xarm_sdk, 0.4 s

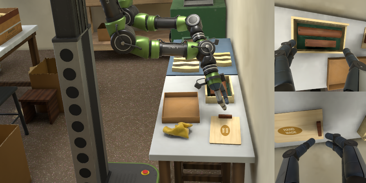R 572 -226 70, 36 -1 -93, 5 100 1, 25, tips 0 -22 145, 12 21 146, -12 21 146. L 523 48 118, 35 -13 -93, -2 -99 14, 121, tips 0 70 146, 12 -69 147, -12 -69 147. Base. Camera 477 -1714 826, -16 89 -42, 99 14 -7
right.set_servo_cartesian([571.6, -226.1, 70.1, 179.2, 20.9, 176.7])
right.set_gripper_position(171)
right.move_thumb(0.0, -21.8, 145.1)
right.move_index(11.5, 20.6, 146.5)
right.move_middle(-11.5, 20.7, 146.3)
left.set_servo_cartesian([523.3, 47.9, 117.5, 171.7, -20.5, 1.6])
left.set_gripper_position(817)
left.move_thumb(0.0, 69.6, 145.5)
left.move_index(11.5, -68.6, 146.8)
left.move_middle(-11.5, -68.8, 146.8)
base.move(0.0, 0.0, 0.0)

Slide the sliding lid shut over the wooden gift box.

right.set_servo_cartesian([578.2, -226.7, 38.3, 179.9, 3.1, 176.9])
right.set_gripper_position(176)
right.move_thumb(0.0, -22.0, 145.2)
right.move_index(11.5, 20.9, 146.5)
right.move_middle(-11.5, 21.1, 146.1)
left.set_servo_cartesian([524.7, 47.9, 116.8, 171.6, -20.4, 1.6])
left.set_gripper_position(820)
left.move_thumb(0.0, 69.9, 145.3)
left.move_index(11.5, -68.8, 146.7)
left.move_middle(-11.5, -69.1, 146.1)
base.move(0.0, 0.1, 0.0)
